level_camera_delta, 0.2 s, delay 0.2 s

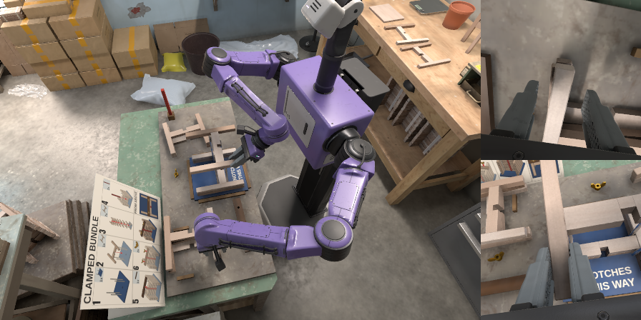R -39 817 543, -68 72 -14, -20 -1 98, 21. L -108 948 260, 0 100 0, -98 0 -19, 50. Base. Camera 1042, -2 83 56, 100 2 0

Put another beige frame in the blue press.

R499538500500500500479 L500523500500500500500 B500500500
